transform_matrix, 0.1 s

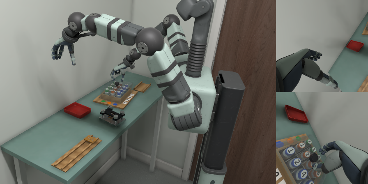R 463 -459 128, 1 0 -100, 100 3 1, 40, tips 12 13 105, 20 65 105, 5 66 105, -9 35 51. L 583 56 422, -1 0 -100, -86 50 0, 81, tips 13 10 103, 18 -89 104, 3 -89 105, -11 -90 102. Base. Camera 160 1061 825, 10 -89 -45, -99 -15 8
right matrix: -0.030 1.000 0.005 0.463 1.000 0.030 0.001 -0.459 0.001 0.005 -1.000 0.128; gripper: 0.040; thumb: 0.012 0.013 0.105; index: 0.020 0.065 0.105; middle: 0.005 0.066 0.105; ring: -0.009 0.035 0.051
left matrix: -0.504 -0.864 -0.006 0.583 -0.864 0.504 -0.001 0.056 0.004 0.005 -1.000 0.422; gripper: 0.081; thumb: 0.013 0.010 0.103; index: 0.018 -0.089 0.104; middle: 0.003 -0.089 0.105; ring: -0.011 -0.090 0.102
base: 0.000 0.000 0.000

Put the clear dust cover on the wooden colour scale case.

right matrix: -0.029 1.000 0.006 0.443 1.000 0.029 0.000 -0.489 0.000 0.006 -1.000 0.155; gripper: 0.041; ring: -0.009 0.034 0.054
left matrix: -0.504 -0.864 -0.005 0.582 -0.864 0.504 -0.003 0.057 0.005 0.003 -1.000 0.422
